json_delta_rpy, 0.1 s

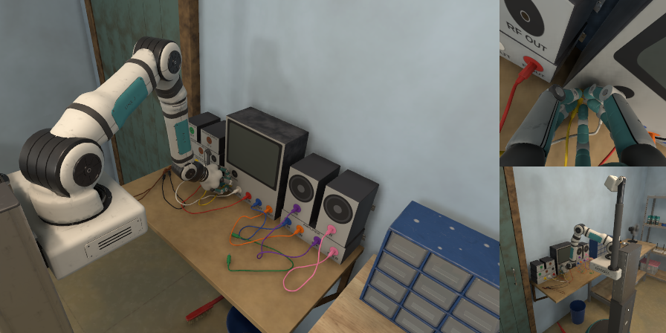R 656 150 59, 79 -2 -61, -21 -95 -24, 16, tips 0 -16 147, 15 -5 147, 9 13 146, -10 14 147, -16 -6 147. Base. Camera -96 -623 853, 63 55 -55, 69 -72 7

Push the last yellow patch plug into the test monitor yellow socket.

{"arm": {"position": {"x": -0.2, "y": 0.1, "z": 0.6}, "rotation": {"roll": -0.1, "pitch": -1.4, "yaw": 0.1}, "grip": 0.09, "index": {"index_x": -0.3, "index_y": 1.4, "index_z": -0.4}}}
